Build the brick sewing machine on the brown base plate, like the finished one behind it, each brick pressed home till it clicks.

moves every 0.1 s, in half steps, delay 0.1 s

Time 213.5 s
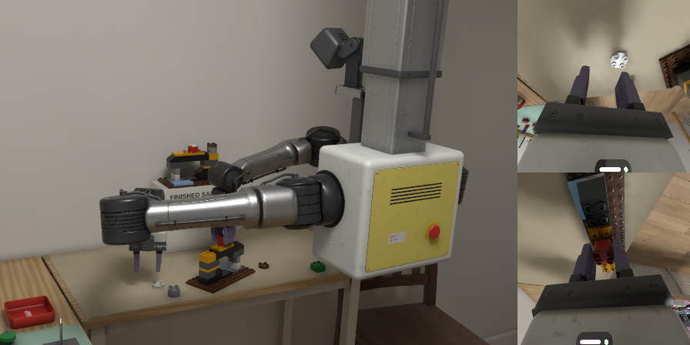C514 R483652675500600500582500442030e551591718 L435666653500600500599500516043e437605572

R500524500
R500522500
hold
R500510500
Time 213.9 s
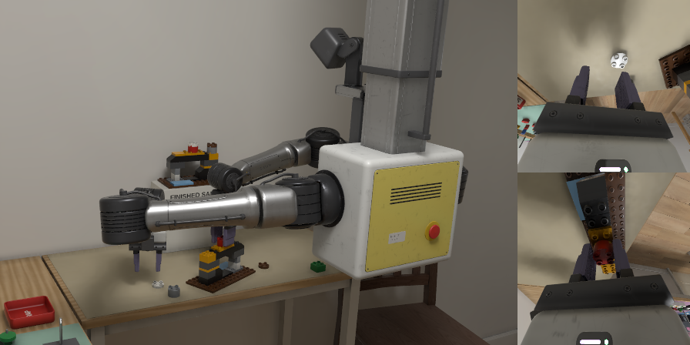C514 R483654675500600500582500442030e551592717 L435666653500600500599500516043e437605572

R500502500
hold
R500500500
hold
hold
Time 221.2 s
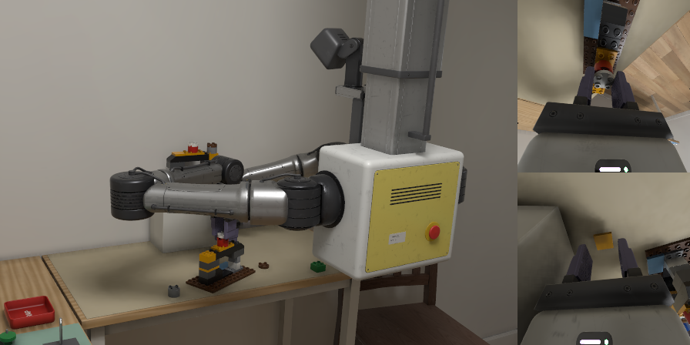C514 R483670723500600500566500425044e563605730 L483648675500600500582500443030e433603610

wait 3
L500502500
hold
L500504500
R500502500 L498506501
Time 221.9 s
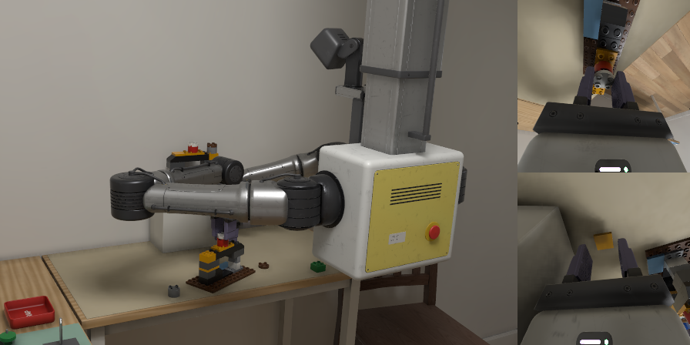C514 R483670723500600500566500424044e563605730 L483649675500600500582500443030e433603610

R500510500 L498514501
R500522500 L500524500
R500532500 L500522500
R500536500
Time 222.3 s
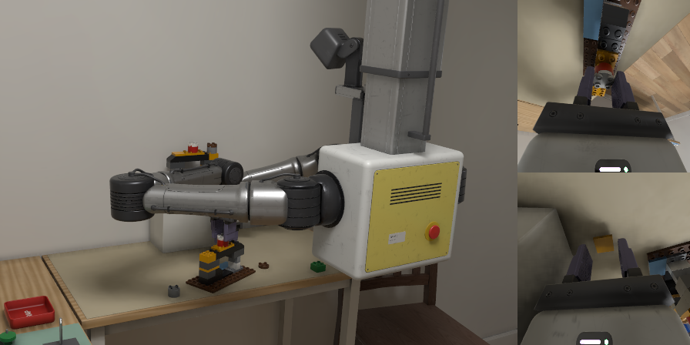C514 R483673723500600500566500425044e562606730 L483650675500600500582500443030e433604610

R502530499 L500510500
R502518499 L500504500
R501508502 L500502500
R500502500
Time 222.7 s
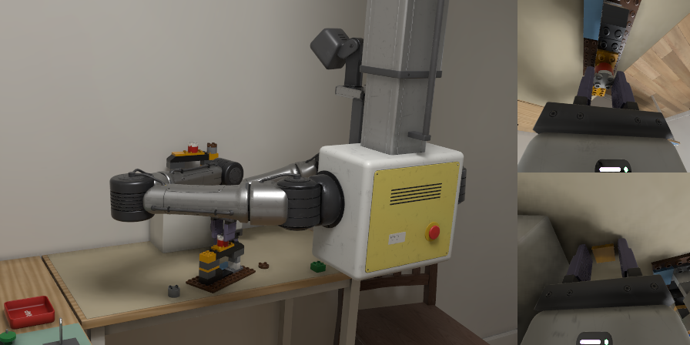C514 R483679723500600500566500425044e562610729 L483650675500600500582500443030e433604610

hold
hold
R500500500500500500460 L500502500500500500513
R500500500500500500460
R500500500500500500460
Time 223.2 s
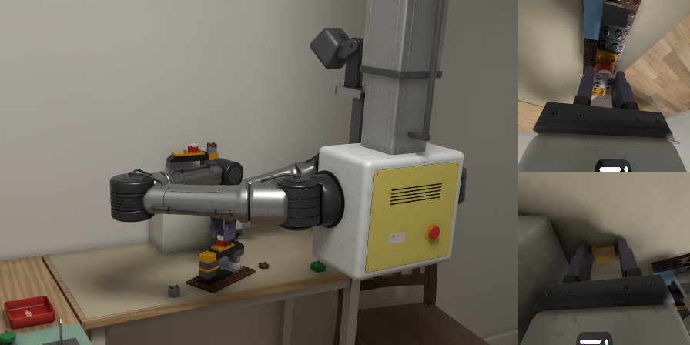C514 R483679723500600500566500425044e562610729 L483650675500600500582500443030e433604610

R500500500500500500462
L500500500
hold
hold
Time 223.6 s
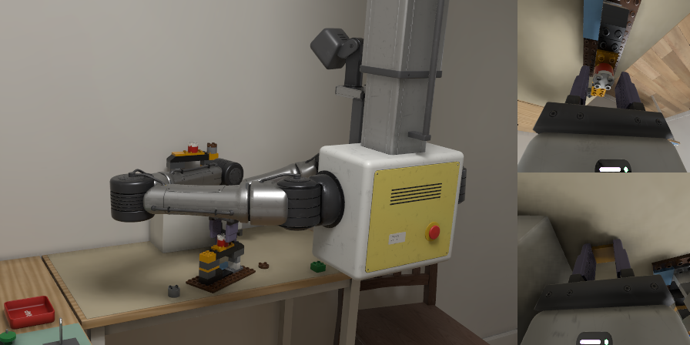C514 R483679723500600500566500425031e562610729 L483650675500600500582500443043e433604610

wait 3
R500476500 L493482492500504500500
R501450498 L484466482500512500500
R503424489500498500500 L469466467500520500500
R506414471500494500500 L456480453500528500500
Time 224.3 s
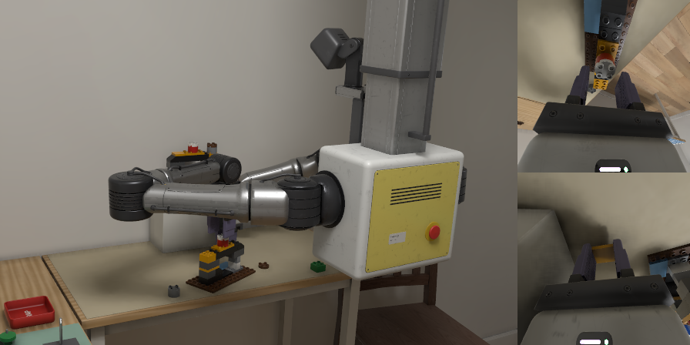C514 R483672723500600500566500425031e562607730 L481645673500600500579500438043e433603608

R514410442500488500500 L446500437500534500500
R520416415499484498500 L439518429500536500500
R524442393499482498500e496452493 L436538425500536500500
R526472384499482498500e490468486 L436554427500538500500
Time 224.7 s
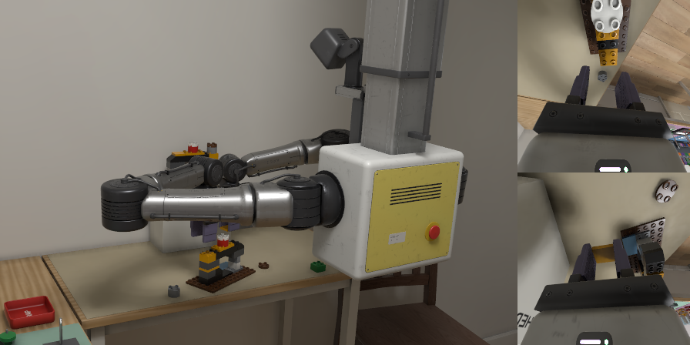C514 R486654710500600500572500431031e564595732 L469647659500600500561500421043e433602588

R524494393498482501500e485482484 L439566431500538500500
R520502415498484501500 L446572437500534500500
R513510446500488500500 L456570453500528500500
R506514471 L471562467501522502500
